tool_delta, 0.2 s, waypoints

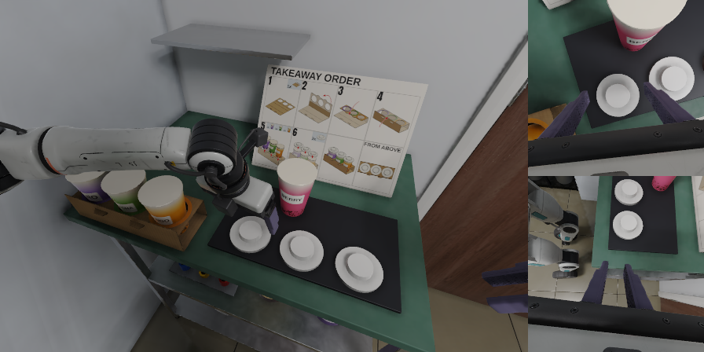R 346 366 139, -45 87 21, 42 0 91, 30. L -30 440 328, 15 95 27, 87 0 -49, 105. Base. Head 14 44. Camera 509, 0 69 73, 100 0 0

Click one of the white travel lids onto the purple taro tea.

R500500500 L493500524500500501467 B500500500 E499500
